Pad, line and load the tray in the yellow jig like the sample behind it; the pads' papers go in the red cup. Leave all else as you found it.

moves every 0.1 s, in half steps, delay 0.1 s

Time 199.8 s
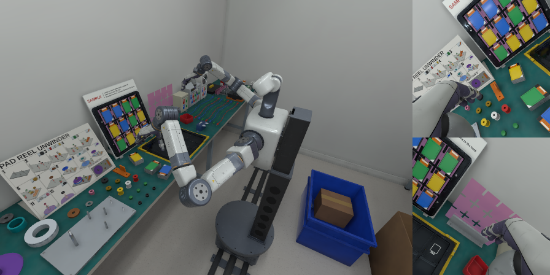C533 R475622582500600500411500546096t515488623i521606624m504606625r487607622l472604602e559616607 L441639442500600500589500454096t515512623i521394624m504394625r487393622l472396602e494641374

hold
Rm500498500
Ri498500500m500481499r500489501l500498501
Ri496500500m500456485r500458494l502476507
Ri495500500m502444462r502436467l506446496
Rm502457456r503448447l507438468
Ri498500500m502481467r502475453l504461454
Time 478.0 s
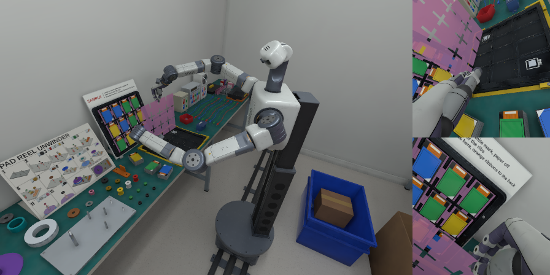C533 R423636564500600500411500546000t515540624i524551625m506549626r490543556l478542551e519579590 L425680478500600500505500400029t556396574i527356597m504346602r482355597l460376584e493637413

hold
R499502502500494503500
R496506502501490506500
R495510504502488507500
R495510504502488507500
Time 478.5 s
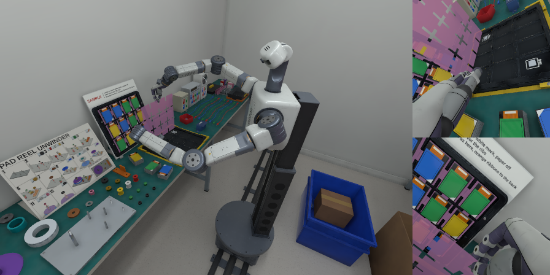C533 R422636564498600500409498542000t515540624i524551625m506549626r490543556l478542551e520579591 L425680478500600500505500400029t556396574i527356597m504346602r482355597l460376584e493637413

R496508502
R497504500500496503500
hold
hold
hold
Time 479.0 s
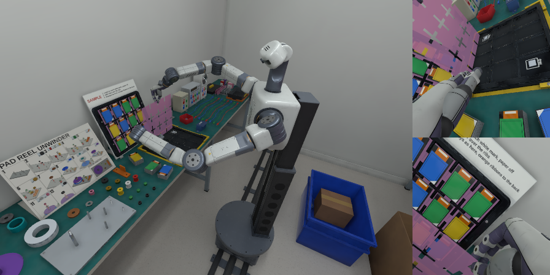C533 R421638564495600501408495538000t515540624i524551625m506549626r490543556l478542551e521581592 L425680478500600500505500400029t556396574i527356597m504346602r482355597l460376584e493637413

hold
R502500501
R502502501
R500504500
R500508500
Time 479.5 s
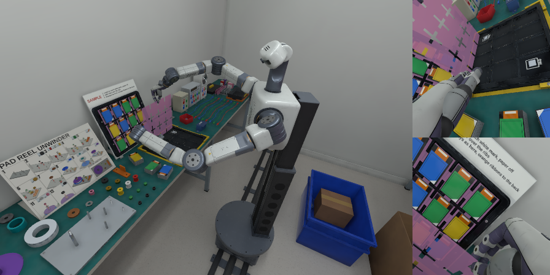C533 R422638565495600501408495538000t515540624i524551625m506549626r490543556l478542551e521581593 L425680478500600500505500400029t556396574i527356597m504346602r482355597l460376584e493637413

R501510498
R509508494502500501500
R520504490502500504500
R536502482504500508500e521490518
R552504474506500512500e528488523
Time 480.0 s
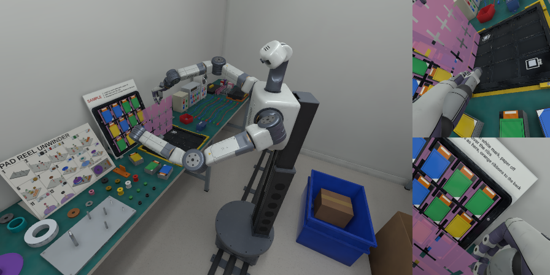C533 R424640563494600502408493538000t515540624i524551625m506549625r490543556l478542551e522581593 L425680478500600500505500400029t556396574i527356597m504346602r482355597l460376584e493637413

R569508464508498513500e532490527
R580514460508498516500e533500530
R589524454510500517500e528506526
R593532452510500520500t501508497i499496498e518512519
R594542451512500521500t501509497i499495498m500495497e507518510
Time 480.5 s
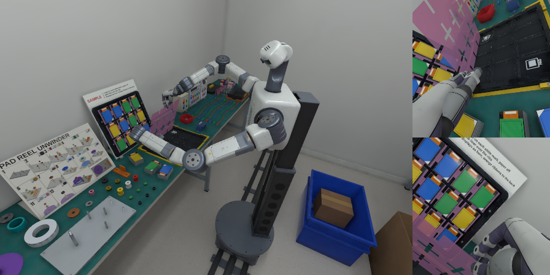C533 R441643555481598509409479537000t515540624i523550625m506549625r490543556l478542551e529580600 L425680478500600500505500400029t556396574i527356597m504346602r482355597l460376584e493637413

R594552451512500521500t501510496e495528504
R592562451512500521500e479536492
R588568453512500521500e466544482 L499500502500498500500
R580574457512498521500e458556473 L502506511500492500500
R574580461512500521500e449568464 L504512525500484500500
